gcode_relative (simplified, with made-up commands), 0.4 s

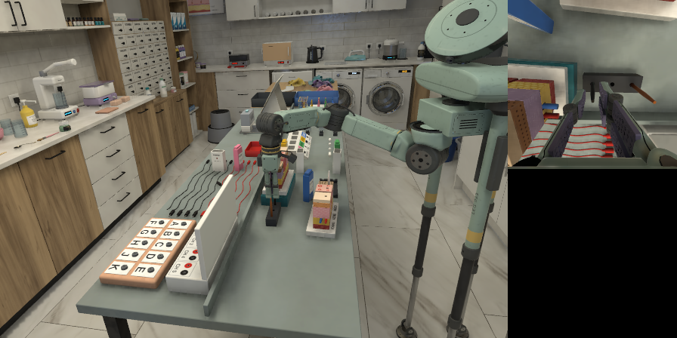R 762 -1 81, 0 0 -100, 24 97 0, 22. Base. Camera 850 1077 631, -2 -92 -39, -100 5 -6

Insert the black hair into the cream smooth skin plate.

G91 G1 X0.0 Y0.0 Z0.0 A0.0 B0.0 C0.0 S0.0
